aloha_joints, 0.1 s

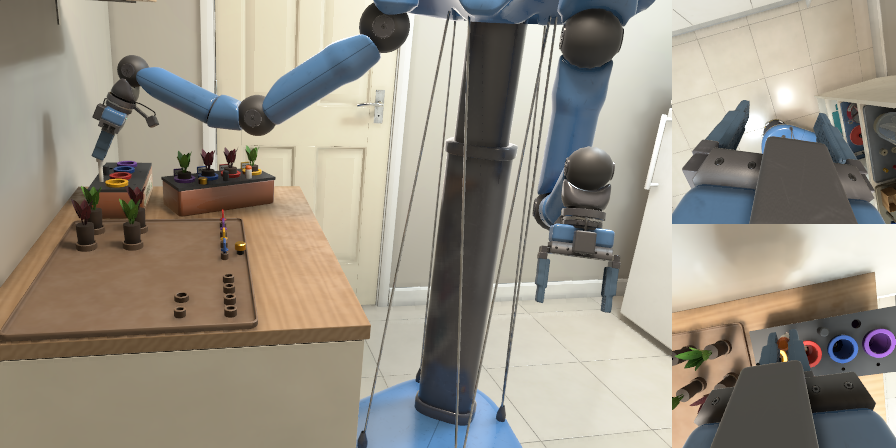R joints 73 47 65 7 -89 -17, 309 -864 152, 24 -34 -91, -81 -58 0, 16. L joints 10 -10 136 0 -104 0, 410 273 77, 37 7 -93, 17 -99 -1, 94. Torso joints 687. Base. Camera 1378 248 495, -87 -37 -33, -41 91 5
[0.168, -0.178, 2.376, -0.007, -1.814, 0.001, 1.00, 1.273, 0.820, 1.136, 0.130, -1.546, -0.299, 0.17, 0.687, 0.000, 0.000, 0.000]

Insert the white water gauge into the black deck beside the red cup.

[0.168, -0.179, 2.376, -0.007, -1.814, 0.001, 1.00, 1.273, 0.818, 1.132, 0.130, -1.540, -0.300, 0.13, 0.687, 0.000, 0.000, 0.000]
